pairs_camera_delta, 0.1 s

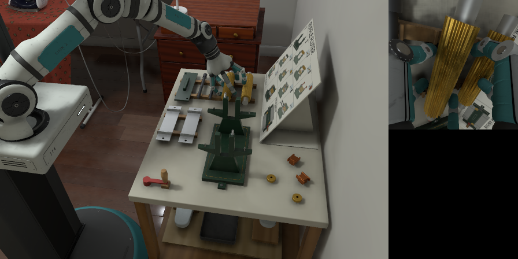R 150 -175 1377, 51 70 50, 56 18 -81, 85, tips 0 -51 147, 48 -16 146, 29 40 146, -29 41 146, -48 -16 146. Base. Camera 835, -5 -74 -67

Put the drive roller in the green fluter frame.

position x=+0 y=+0 z=+0 rotation rx=+0.0 ry=+0.0 rz=+0.1 grip=-8 thumb thumb_x=+0 thumb_y=+6 thumb_z=-1 index index_x=-5 index_y=+2 index_z=+0 middle middle_x=-3 middle_y=-3 middle_z=+0 ring ring_x=+3 ring_y=-4 ring_z=+0 little little_x=+5 little_y=+2 little_z=+0
